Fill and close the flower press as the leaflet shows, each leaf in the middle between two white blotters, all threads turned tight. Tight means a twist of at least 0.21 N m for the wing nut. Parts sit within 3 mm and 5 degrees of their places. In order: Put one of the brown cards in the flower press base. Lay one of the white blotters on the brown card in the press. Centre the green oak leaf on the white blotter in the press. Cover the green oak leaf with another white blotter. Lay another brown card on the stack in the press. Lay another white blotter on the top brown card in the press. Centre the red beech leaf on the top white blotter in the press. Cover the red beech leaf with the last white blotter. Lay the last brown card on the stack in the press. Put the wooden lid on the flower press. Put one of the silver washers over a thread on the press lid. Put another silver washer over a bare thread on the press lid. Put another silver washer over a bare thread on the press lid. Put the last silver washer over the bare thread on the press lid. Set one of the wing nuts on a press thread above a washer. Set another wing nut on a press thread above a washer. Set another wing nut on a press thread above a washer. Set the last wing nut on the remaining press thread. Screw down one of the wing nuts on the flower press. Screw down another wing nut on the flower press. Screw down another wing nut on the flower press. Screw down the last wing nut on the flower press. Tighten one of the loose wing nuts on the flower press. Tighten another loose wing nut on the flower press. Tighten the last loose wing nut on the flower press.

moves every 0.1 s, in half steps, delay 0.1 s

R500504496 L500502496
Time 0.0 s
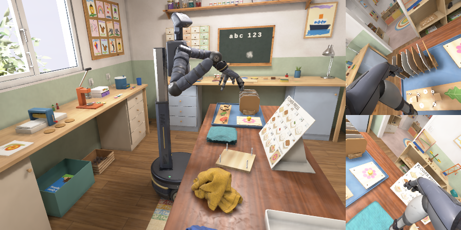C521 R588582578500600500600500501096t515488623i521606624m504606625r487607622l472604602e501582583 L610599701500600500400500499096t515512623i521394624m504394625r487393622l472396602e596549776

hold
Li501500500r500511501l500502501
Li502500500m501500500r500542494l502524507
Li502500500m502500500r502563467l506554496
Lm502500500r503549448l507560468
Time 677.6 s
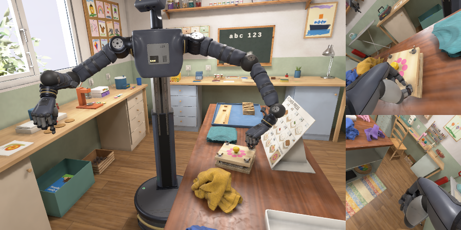C521 R375587451499600500506500400000t521544580i517548625m506543574r490540566l478539560e356553551 L598642500500600500600500506001t525464624i516441625m507456567r490458559l478459554e604542552

L498504500500526500500
hold
L500504498502508500500
hold
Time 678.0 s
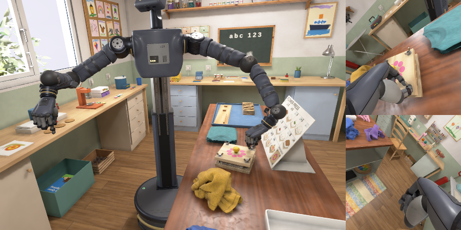C521 R375587451499600500506500400000t521544580i517548625m506543574r490540566l478539560e356553551 L597642500500600500600500491001t525464624i516441625m507456567r490458559l478459554e602543549

hold
L500504500500520500500
L498504500500534500500
L498504500500526500500
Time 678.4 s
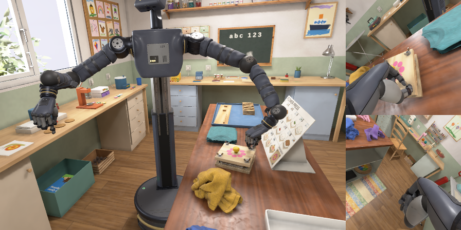C521 R375586451499600500506500400000t521544580i517548625m506543574r490540566l478539560e356553551 L597642500500600500598500482001t526464624i516441625m507456567r490458559l478459554e600544546

L500504498500512502500
hold
hold
L498504500500516500500
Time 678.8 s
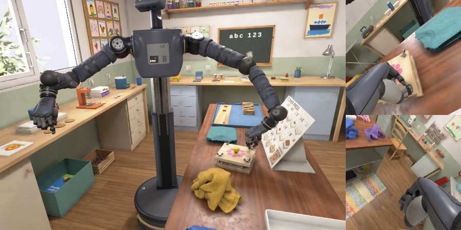C521 R375587451499600500506500400000t521544580i517548625m506543574r490540566l478539560e356553551 L597642500500600500597500474000t526464624i516441625m507456567r490458559l478459554e599545545

L498504500500528500500
L498504498500524500500
hold
hold
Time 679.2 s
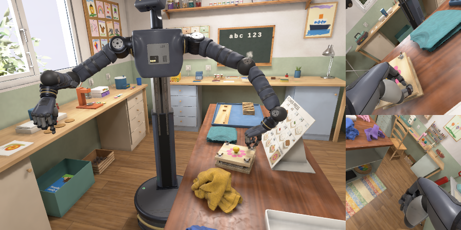C521 R375587451499600500506500400000t521544580i517548625m506543574r490540566l478539560e356553551 L597642500500600500593500463000t526464624i516441625m507456567r490458559l478459554e597545543

L498504500500516500500
L498504500500528500500
L498504498502522500500
hold
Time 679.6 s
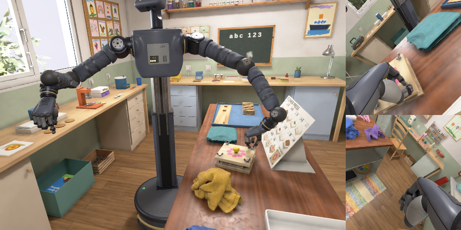C521 R375586451499600500506500400000t521544580i517548625m506543574r490540566l478539560e356553551 L597642500500600500589500454000t527464624i516441625m507456567r490458559l478459554e595546541

L500504498500504500500
hold
L498504498500504500500
L498504498500516500500
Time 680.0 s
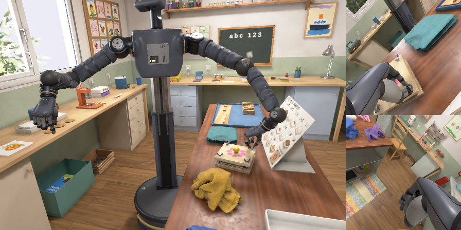C521 R375586451499600500506500400000t521544580i517548625m506543574r490540566l478539560e356553551 L597642500500600500587500450000t527464623i516441625m507456567r490458559l478459554e594546540

L498504500500528500500
L498504500500522500500
hold
hold
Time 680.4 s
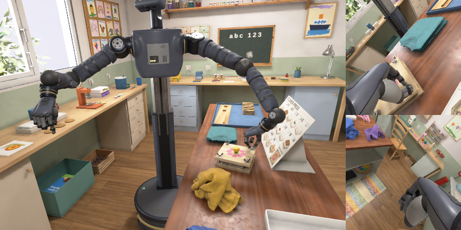C521 R375587451499600500506500400000t521544580i517548625m506543574r490540566l478539560e356553551 L597642500500600500580500440000t527464623i516441625m507456567r490458559l478459554e593546539

L498504498500518500500
L498504500500530500500
L498504500500522500500
L498504498502510500500t489493498i501508497m500499499r499500499l500500499
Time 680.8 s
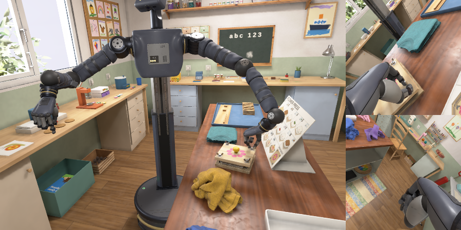C521 R375586451499600500506500400000t521544580i517548625m506543574r490540566l478539560e356553551 L597642501500600500573500432000t527464623i516441625m507456567r490458559l478459554e592546537

Lt489492498i501509497m500499498r499499498l500499498
hold
L500504498500504500500t488495499i501506498
L498504500500516500500m500500501r500500501l501501501
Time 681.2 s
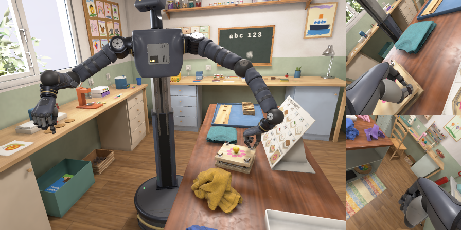C521 R375586451499600500506500400000t521544580i517548625m506543574r490540566l478539560e356553551 L597642501500600500571500430000t528463623i516442625m507455565r490458558l478459553e591546537

L498504500500528500500
L498504500500522500500
hold
hold
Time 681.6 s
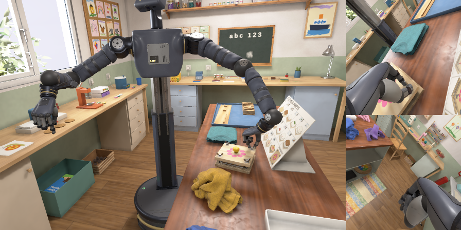C521 R375587451499600500506500400000t521544580i517548625m506543574r490540566l478539560e356553551 L596642501501600500562500422000t528463623i516441625m507455566r490458559l479459553e591546536

L500504500500490500500
L502504500500476500500
L502504500500462500500
L504504502500454502500t494496499m500501501r500501501
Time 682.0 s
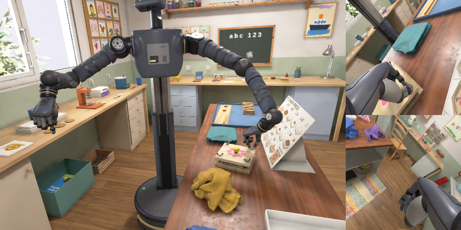C521 R375587451499600500506500400000t521544580i517548625m506543574r490540566l478539560e356553551 L597642501501600500568499427000t526463624i516441625m507455566r490458559l479459553e592546537

L504504502500450502500t493499499i500503499m500500502r500500502l500500502
L504504502500450500500t493503500i500498500m500501505r500500502
L502504502500452500500t492506501i499494501m499500504r500500502l501502503
L502504500500458502500t494506501m499499504r500503504l501502503
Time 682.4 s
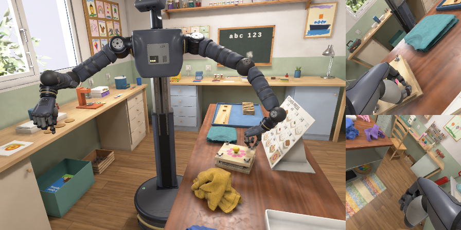C521 R375587451499600500506500400000t521544580i517548625m506543574r490540566l478539560e356553551 L597642501501600500590499456001t521465624i516441625m507456569r490458561l478460555e596545542

L502504498500468502500t495505500m500500502r500502504l501501503
L502502498500478500500t497503500m500500502l500500502
L502502500t499501500m500500502r500500502
L502500500500496500500m500500502r500499501l500500501
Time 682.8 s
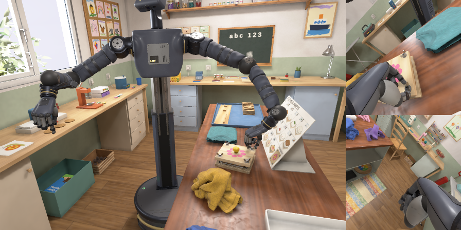C521 R375587451499600500506500400000t521544580i517548625m506543574r490540566l478539560e356553551 L597642501500600500598500479010t514471624i515436626m506456573r490460565l479461559e600544547

L502482500t501499500e514474503
L502464500500496500500t501495500i501504500e525460512
L502468500500478500500t501495499i501506499
L502484500500456500500t500497500i500503500
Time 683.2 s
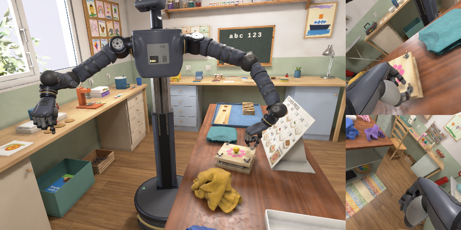C521 R375587450499600500506500400000t521544580i517548625m506543574r490540566l478539560e356553551 L597638501500600500598500482009t515470624i515437626m506456574r490460566l479461560e603540549

L502496500498434500500t500499500
L502502500498416500500
L502504500500408502500
L500502498500406502500
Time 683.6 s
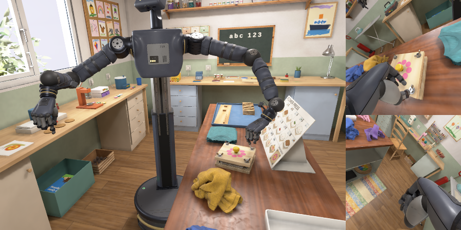C521 R375587451500600500506500400000t521544580i517548625m506543574r490540566l478539560e356553551 L597635501501600500596499527004t515467624i515440626m506456574r490460566l479461560e610535560

L500502500498406500500
L502502500498408500500
L502502500498422500500
L500502500498438500500
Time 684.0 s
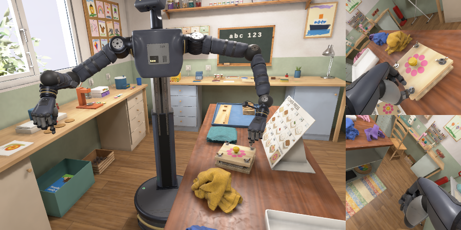C521 R375587451499600500506500400000t521544580i517548625m506543574r490540566l478539560e356553551 L597635501500600501557500582004t515467624i515440626m506456574r490460566l479461560e614529571

L500504498500448500500
L500504496500440500500e500470478
L502504496498424500500
L506508505502412498500e499500494
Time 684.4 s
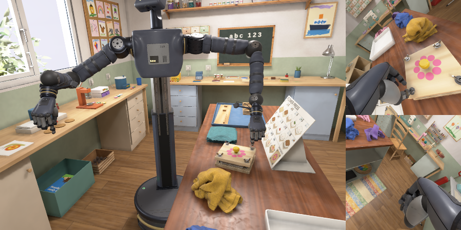C521 R375587451499600500506500400000t521544580i517548625m506543574r490540566l478539560e356554551 L597635500499600499516501599004t515467624i515440626m506456574r490460566l479461560e615524570

L504504502500408498500e496518496
L502506504502406500500
L502506502500406500500
L500504496500410500500
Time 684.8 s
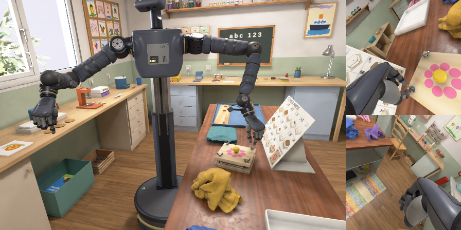C521 R375586451499600500506500400000t521544580i517548625m506543574r490540566l478539560e356554551 L598635501499600500451500587004t515467624i515440626m506456574r490459566l479461560e614527568

L500504496502414498500
L500502496502422498500e479520452
L498502498500436500500
L500502496498450500500
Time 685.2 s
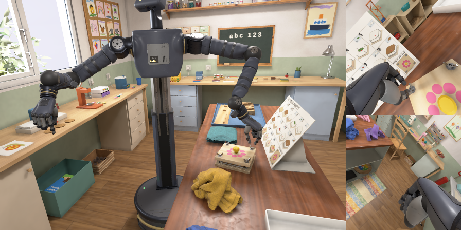C521 R375587450499600500506500400000t521544580i517548625m506543574r490540566l478539560e356554551 L598635502500600500409500541004t515467624i515440626m506456574r490459566l479461560e610532558

L500504498500466500500
L502504498500478500500
hold
hold
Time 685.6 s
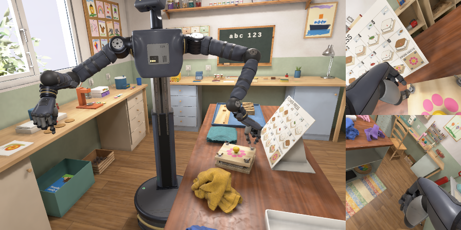C521 R375587451499600500506500400000t521544580i517548625m506543574r490540566l478539560e356554551 L598635501500600499401500514004t515467624i515440626m506456574r490459566l479461560e607535554

hold
L502516498500498500500
L502530498
L500536498502498500500
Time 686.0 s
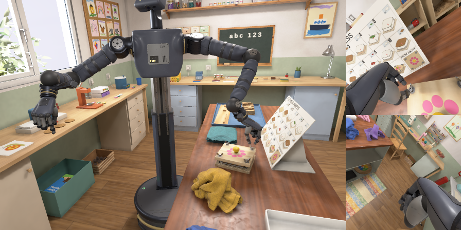C521 R375587451499600500506500400000t521544580i517548625m506543574r490540566l478539560e356553551 L598636501500600499401500513004t515467624i515440626m506456574r490459566l479461560e607535554

L500530498e491508487
L502520498e493502487
L502508498498502500500i500502499e500498498
L502502500498516500500t500496499i501506498m500500499l500500499
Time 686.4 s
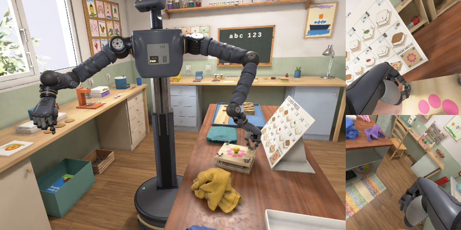C521 R375587450499600500506500400000t521544580i517548625m506543574r490540566l478539560e356554551 L598642501500600500401500512004t515467624i515440626m506456574r490459566l479461560e605538551

L502502502500532500500t501491498i502510497m500500497r500500497l501500498
L500502500500540500500t501492498l501500497
L500502500500542500500t500494498i501506498m500500497r500500497
L500504498500542500500t499495498m500500497r500500497l501500497
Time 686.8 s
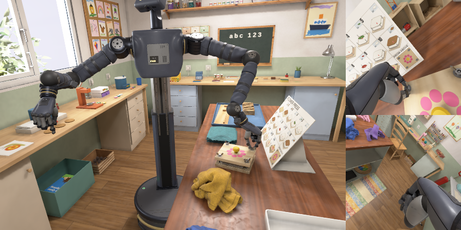C521 R375586451499600500506500400000t521544580i517548625m506543574r490540566l478539560e356554551 L598642501500600500405500530001t516465624i516442625m506456572r490460564l479461558e607537554

L500504498500542500500t497495498i501507498m500500497
L500502498500542500500t497494499m500500497r500500497l500499498e512482519
L500504498500540502500m500500497r500499498
L498504498500526502500
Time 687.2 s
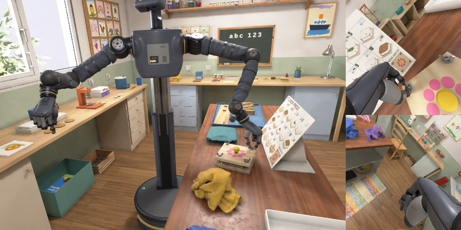C521 R375586451499600500506500400000t521544580i517548625m506543574r490540566l478539560e356554551 L598642501500600500418500558002t520465624i516441626m507456568r490460560l479461555e609534558

Lt494494498i501509497l500499500
Lr500499499
Lm500500499l500499499
L498504498498504500500i501509498
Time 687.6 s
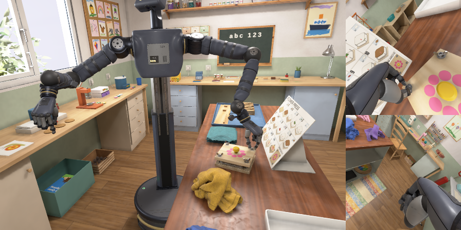C521 R375586451499600500506500400000t521544580i517548625m506543574r490540566l478539560e356554551 L598642501500600500425500566002t523464624i515440626m507456567r490459559l479460554e610533560

L500504498498516500500m500500499
L500504498500528500500m500500499r500500499
L500504498500536500500t493495499
L500504498500536502500t491497499i501507498
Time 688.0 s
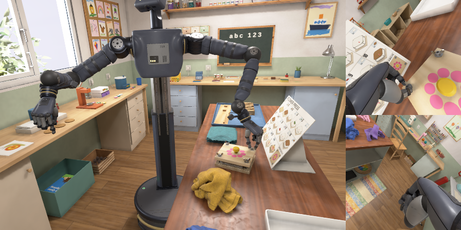C521 R375586451499600500506500400000t521544580i517548625m506543574r490540566l478539560e356554551 L599642502500600500432500574002t524464624i515440626m507456565r490458558l478459553e611532561

L500504498500522502500t491498499i501506498m500500502r500500501l500500501
L498504498500510500500i501505498m500501503r500500502l500501502
L498504498t491499500i501504499m500501503r500501503
Lt490496499i501507498l501501502
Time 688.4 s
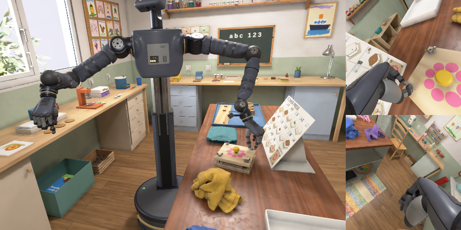C521 R375586451499600500506500400000t521544580i517548625m506543574r490540566l478539560e356554551 L599642501500600500445500583002t525465624i515440626m507456567r490458559l478459554e612531564

L498504498500504502500t491492498i502511497m500499500r499500500l501500500
L500504498500520502500m500499498r500499498l500499498
L502504498500536500500t491494498i502510497m500500497r500500497
L500504498500528500500m500500497r500499498l500499498
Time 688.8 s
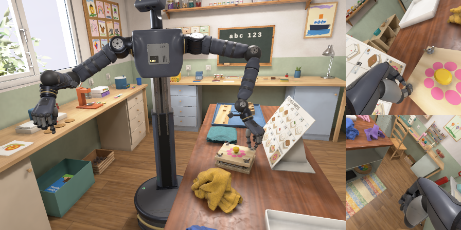C521 R375586451499600500506500400000t521544580i517548625m506543574r490540566l478539560e356553551 L599642501500600500450500586001t525464624i515440626m507456568r490459560l479460554e612531565

L500504498500512500500t490496499
Li501507498
Lm500500501
L500504500500504500500l500500501
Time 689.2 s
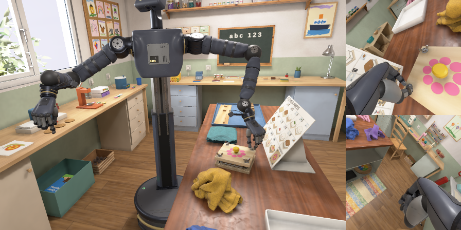C521 R375586451499600500506500400000t521544580i517548625m506543574r490540566l478539560e356553551 L599642501500600500460500592001t526464624i516441626m507456565r490458558l478459553e613530566

L500504498500518500500
L502504498500530500500t490496499r500500501
L502504498500524500500
Lm500500501l501501501
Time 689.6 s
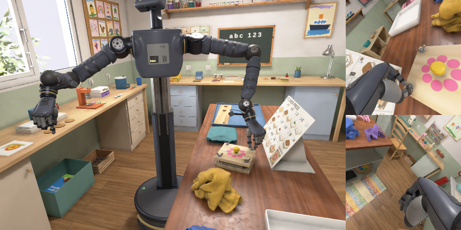C521 R375586451499600500506500400000t521544580i517548625m506543574r490540566l478539560e356553551 L599642501500600500471500596001t526464624i515440626m507456566r490458558l478459553e613530567

Li501506498
Lt489497499
L502504500500506502500e501490494
L502504498500518502500t489495499i501508498e502492500
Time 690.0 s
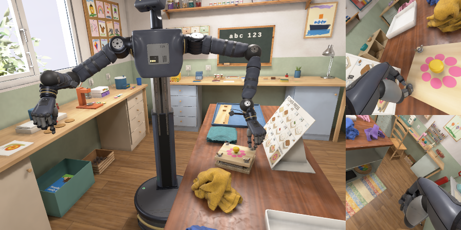C521 R375587451499600500506500400000t521544580i517548625m506543574r490540566l478539560e356553551 L599642501500600500474500597001t527464624i516440626m507456567r490458559l479460554e613530567

L502504496500526500500t489493498i501510497m500500499r500500499l500500499
L502504500500520500500t489492498i502510497m500500498r500500498l500499498
L502504500500510500500t489493498m500500497r500499498
Li502509497
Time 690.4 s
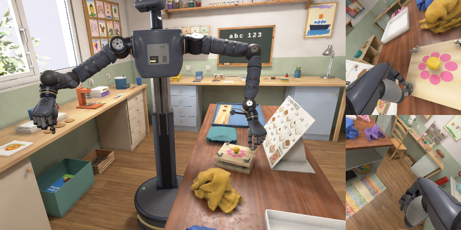C521 R375586451499600500506500400000t521544580i517548625m506543574r490540566l478539560e356554551 L599642501500600500486500599000t527463624i516441626m507456565r490458558l478459553e613529567

Lt488495499i501508498
L502504498500504500500m499500500
L502504498500518500500t488496499m499500501
L502504498500528500500i501507498r500501501
L502504498500522500500t488497499i501505498m500500502l500501501
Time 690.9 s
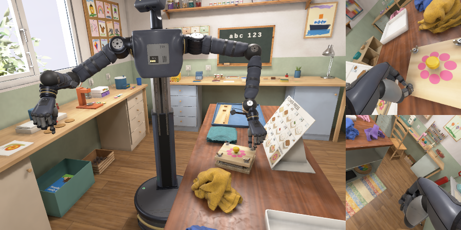C521 R374587451500600500506500400000t521544580i517548625m506543574r490540566l478539560e356554551 L599642501500600500491500600001t527464624i516441626m506456564r490457557l478459552e613529568

Lt488498500m500500503r500501502l500501502
Lt488499500i501504499m500500504r500501503l501501503
Lt488496499i501507498
L502504498500506502500t488495499i501508498m501500500r499500500l501500500
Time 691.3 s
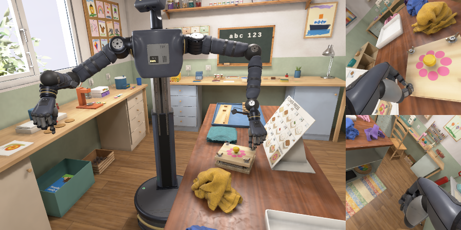C521 R374587451499600500506500400000t521544580i517548625m506543574r490540566l478539560e356554551 L599642501500600500500500600001t528464624i516440626m506456567r490459560l478460554e613529568

L500504498500518502500m500500498r499499498l500499498
L500504498500528500500
L500504498500522500500t488496499i501507498
Lt487497499i501506498
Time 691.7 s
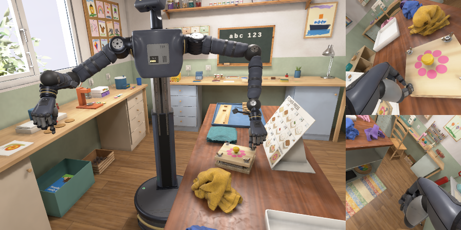C521 R375587451499600500506500400000t521544580i517548625m506543574r490540566l478539560e356554551 L599642501500600500509500600000t528464624i516441626m506456567r490458559l479459554e614530569

Lt488498500i501505499m500500501r500500501l500501501
Lt487499500m500500502r500501502
L500504500500506500500t487498499l501501502
L500504498500518500500t487498499
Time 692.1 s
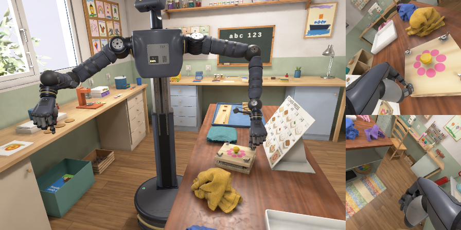C521 R375587451499600500506500400000t521544580i517548625m506543574r490540566l478539560e356554551 L599642500500600500513500599001t528464624i515440626m506456568r490459560l478460554e614530570

L500504498500528500500i501504499m500500501r500500501
L500504500500522500500m500500502r500500501l500500501
Li501505498m500500501
Lt487497500i501507498
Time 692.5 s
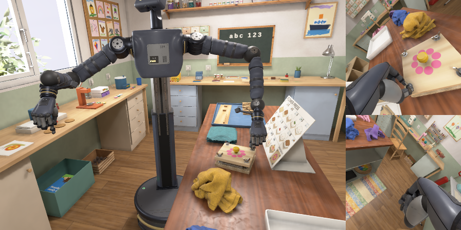C521 R375587451499600500506500400000t521544580i517548625m506543574r490540566l478539560e356554551 L599642500500600500525500597001t528464623i515440626m506456570r490459561l479460556e614532571

Lt488496500m500500499r500500499l500500499
L500504498500504500500t488493498i502510497m500500497r500499498l501499498
L500504498500518500500t488494498r500499497l501499498
L500504498500528502500t487497499i501508498m500500497l500499498
L500504498500522502500i501507498m500500499
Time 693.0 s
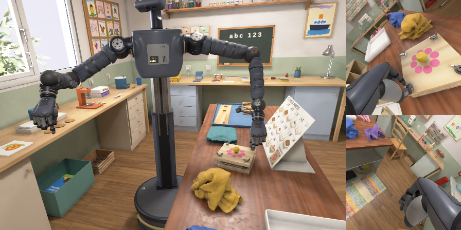C521 R375587451499600500506500400000t521544580i517548625m506543574r490540566l478539560e356554551 L599642500500600500532500595000t528463623i516440626m507456567r490458559l479459554e613533572

hold
hold
L500504498500518500500i501506498r500500501l501500501
L500504498500530500500
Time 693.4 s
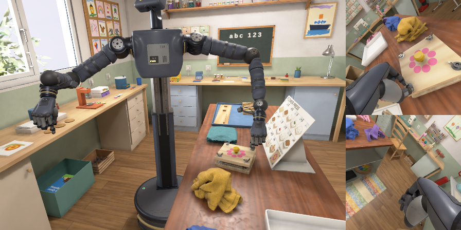C521 R375587451499600500506500400000t521544580i517548625m506543574r490540566l478539560e356554551 L599642500500600500538500592000t528463623i515440626m507456566r490458559l478459553e613534573

L500504498500524500500
Lt487496499i501508498
Lt487495499r500500499l500500499
Li501509498m500500499
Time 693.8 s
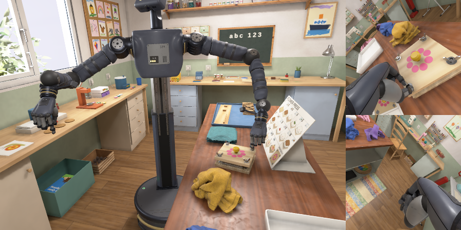C521 R375587451499600500506500400000t521544580i517548625m506543574r490540566l478539560e356554551 L599642500500600500549500587000t529463623i515440626m507456566r490458559l479459554e613536572

L502504500500504500500t487496499i501508498r500500498
L500504500500516500500t487497499i501507498r500500499
L500504498500528500500t487498500i501506498m500500501r500500501
L500504498500524500500t487499500i501505498m500500502r500500502l501500501
Lt486499500i501504499m500500503r500500502l501501502
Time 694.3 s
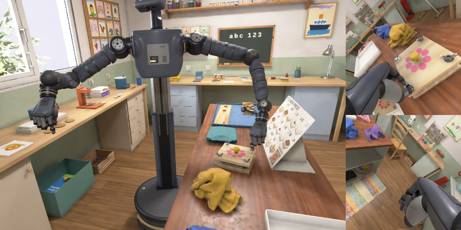C521 R375587451499600500506500400000t521544580i517548625m506543574r490540566l478539560e356554551 L599642500500600500557500582000t529464623i515441626m507456566r490458558l478459553e612537571

Lr500501502
Lt486497499i501507498
L500504500500500500500
L500504502500490500500t486497500i501507498m500500499r500499499
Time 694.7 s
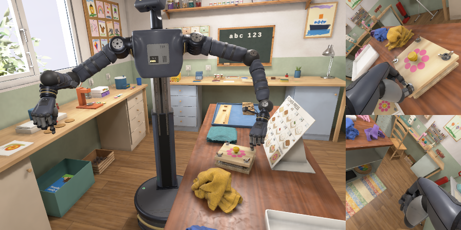C521 R375587451499600500506500400000t521544580i517548625m506543574r490540566l478539560e356554551 L599642500500600500560500580001t530464623i515440626m507456569r490459561l479460555e612537571

L500504502500478500500t486496500i501508498l500499499
L498504504500464502500t487494498i501509497m500500498r500499498
L498504504500456502500t488494498m500500497r500499498l500499498
L498504502500456500500t490496499i501508498m500500498
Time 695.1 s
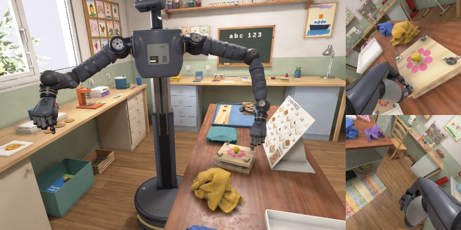C521 R375587451499600500506500400000t521544580i517548625m506543574r490540566l478539560e356554551 L599642500500600500541500591001t525464624i516441626m507456567r490458560l479459554e613534573

L498504502500458500500t492496499
L498502500500456500500t493496499i501507498m500500501r500501500l500500501
L498504500500452500500t494500500i500502499m500500502r500500502
L500504500500452500500t496504500i500497499m500503505r500502506l500500503
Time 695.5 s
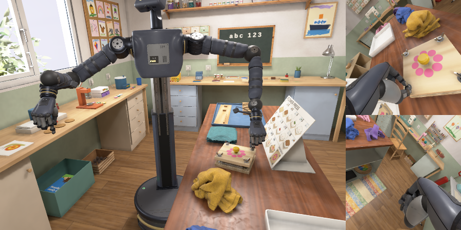C521 R375587451499600500506500400000t521544580i517548625m506543574r490540566l478539560e356554551 L598642500500600500514500599001t520465624i516441626m507456566r490458559l479459553e614530570

L502504502502456500500t496505500i499494500m499501507r499500504l500502505
L502504502502464500500t497505500i499494500r499500503
L500504500500472500500t499503500i500497500m500499504r500500502l501501503
L500504498500484500500t500501500i500499500r500501502
